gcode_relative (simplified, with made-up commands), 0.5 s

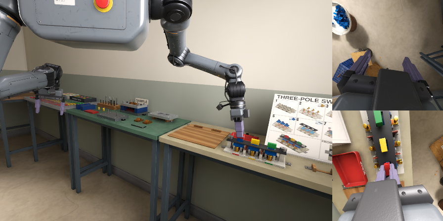R 178 -588 79, -13 -18 -98, -82 57 0, 14. L 314 357 116, 10 20 -97, 38 -91 -15, 94. Base. Camera -573 -210 334, 98 -4 -21, -3 -100 5

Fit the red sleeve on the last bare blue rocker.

T1 G91 G1 X-0.1 Y1.4 Z-16.2 A0.0 B0.0 C0.0 S0.2
